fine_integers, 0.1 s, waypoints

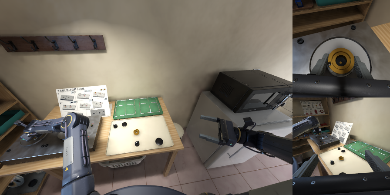R 364 -277 315, 41 90 -12, 91 -41 3, 110. L 433 806 96, 19 71 -68, 97 -26 0, 59. Base. Camera 59 2 727, 79 1 -61, 2 -100 0
36371,-27656,31468,-16126,-10737,-14632,11000,43346,80597,9559,-19872,-15205,-8727,5854,0,0,0

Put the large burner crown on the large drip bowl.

36371,-27659,31470,-16119,-10739,-14643,11000,43339,80587,9568,-19913,-15224,-8679,7454,53,-90,0
